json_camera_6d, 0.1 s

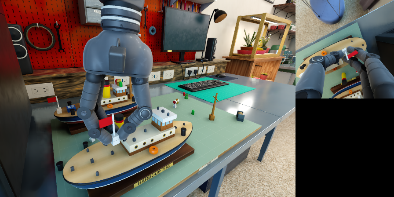R -62 62 282, -11 94 32, -99 -8 -12, 1, tips 0 -14 176, 15 15 178, -15 6 176. Camera 1174, 3 -93 -36
{"arm": {"position": [-0.062, 0.062, 0.282], "rotation": [0.087, 0.326, -0.941, -0.990, -0.077, -0.118], "gripper": 0.001, "thumb": [0.000, -0.014, 0.176], "index": [0.015, 0.015, 0.178], "middle": [-0.015, 0.006, 0.176]}}

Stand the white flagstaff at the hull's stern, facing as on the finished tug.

{"arm": {"position": [-0.120, 0.070, 0.273], "rotation": [0.009, 0.326, -0.945, -0.992, -0.117, -0.050], "gripper": 0.000, "thumb": [0.000, -0.008, 0.174], "index": [0.015, 0.005, 0.174], "middle": [-0.015, 0.006, 0.176]}}
